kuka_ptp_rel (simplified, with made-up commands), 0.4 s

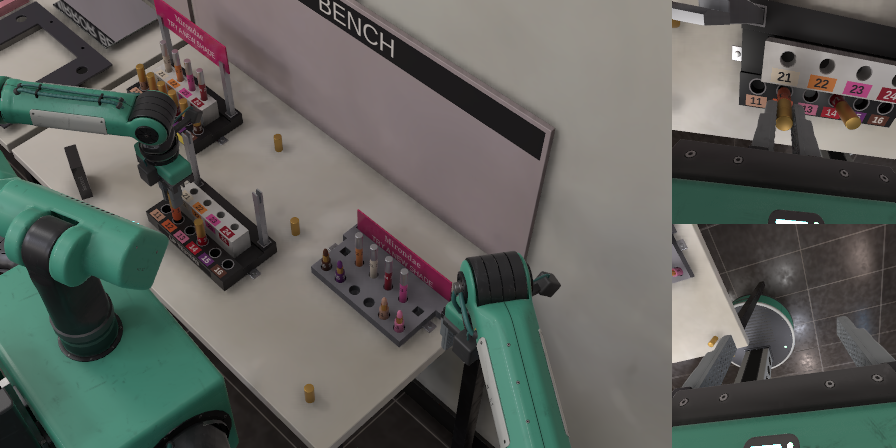R joints 109 62 -86 120 -72 103 -120, 460 -294 282, 0 0 -100, 0 -100 0, 110. L joints 108 89 -114 135 86 -86 50, 367 398 96, 0 0 -100, 8 -100 0, 16. Torso joints 563. Camera -82 -697 1434, 38 50 -78, 78 -63 -3

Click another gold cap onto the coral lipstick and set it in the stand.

L: PTP_REL {A1 -0.05, A2 -0.32, A3 0.03, A4 -0.01, A5 0.06, A6 0.08, A7 0.30}
L: GRIP(0.0)
